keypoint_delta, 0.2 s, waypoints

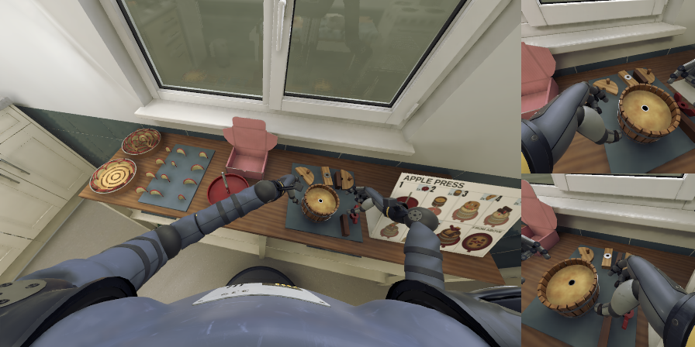R 349 628 297, -56 82 12, 20 0 98, 44, tips 15 7 125, 15 87 125, 6 44 74, -10 41 66, -21 39 60. L 153 631 337, 55 83 -11, -20 0 -98, 44, tips 15 -7 125, 15 -87 125, 6 -44 75, -10 -40 66, -21 -39 60. Base. Camera 753, 0 82 57, 100 0 0

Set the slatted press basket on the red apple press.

R490520500499500496501500504t500499500i500500500m500500500r500499500l500500500 L510520500499500496501500504t500501500i500500500m500501500r500500500l500499500 B500500501
